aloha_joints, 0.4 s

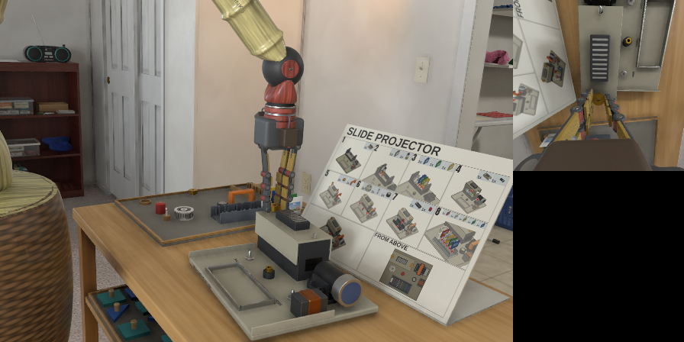R joints 22 18 34 87 1 41 79, 570 -209 117, 0 1 -100, -98 20 0, 23. Torso joints 273. Base. Camera -126 -936 435, 64 73 -24, 76 -65 5
[0.377, 0.318, 0.585, 1.522, 0.019, 0.711, 1.386, 0.17, 0.273, 0.000, 0.000, 0.000]

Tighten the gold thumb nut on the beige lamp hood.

[0.377, 0.319, 0.584, 1.521, 0.015, 0.715, 1.410, 0.29, 0.273, 0.000, 0.000, 0.000]
